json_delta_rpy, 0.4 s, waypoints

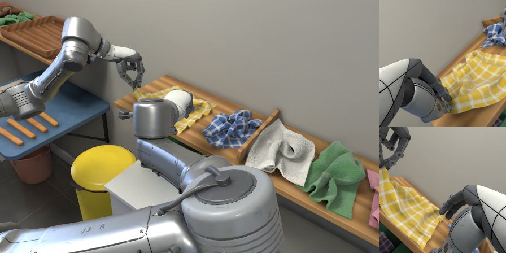R 672 -110 1148, 44 17 -88, 83 30 47, 66, tips 12 10 134, 25 92 135, 7 92 135, -11 43 71. L 695 110 1161, 21 -8 -97, -95 23 -22, 0, tips 17 -44 133, 25 -56 136, 7 -54 134, -11 -46 61. Base. Camera 162 -572 1637, 62 51 -60, 67 -74 7

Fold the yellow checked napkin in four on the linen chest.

{"right": {"position": {"x": -22.4, "y": 0.8, "z": -16.7}, "rotation": {"roll": 4.3, "pitch": -12.6, "yaw": -2.7}, "thumb": {"thumb_x": 0.5, "thumb_y": -0.2, "thumb_z": -0.2}, "index": {"index_x": -0.1, "index_y": 0.1, "index_z": 0.0}, "middle": {"middle_x": 0.0, "middle_y": 0.1, "middle_z": 0.0}, "ring": {"ring_x": 0.0, "ring_y": 0.0, "ring_z": 0.1}}, "left": {"position": {"x": -3.7, "y": -1.1, "z": -3.7}, "rotation": {"roll": 0.0, "pitch": -0.4, "yaw": 0.8}, "thumb": {"thumb_x": 2.1, "thumb_y": -18.6, "thumb_z": -7.7}, "index": {"index_x": -2.1, "index_y": 9.9, "index_z": -4.0}, "middle": {"middle_x": -0.7, "middle_y": 6.6, "middle_z": -3.4}, "ring": {"ring_x": 0.0, "ring_y": 0.0, "ring_z": -0.1}}}
